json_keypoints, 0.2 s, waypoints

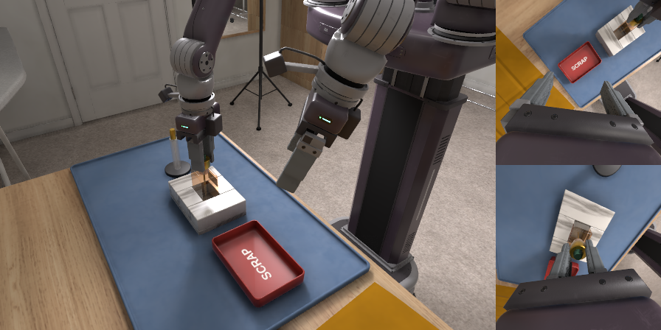R 537 -29 883, 0 0 -100, -85 -53 0, 29. L 503 230 1014, 26 -25 -93, -73 -68 -2, 90. Base. Camera 800 572 1323, -44 -69 -57, -84 54 -1
{"right": {"points": [536.5, -28.4, 1003.3, 557.4, -15.6, 883.3, 515.9, -41.5, 883.3]}, "left": {"points": [471.7, 259.9, 1125.4, 463.0, 192.1, 1012.5, 543.2, 267.3, 1014.6]}, "base": [0.0, 0.0, 0.000]}

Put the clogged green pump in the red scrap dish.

{"right": {"points": [536.7, -28.2, 1005.9, 541.4, -19.6, 885.9, 531.9, -37.2, 885.9]}, "base": [-0.1, -0.3, 0.000]}
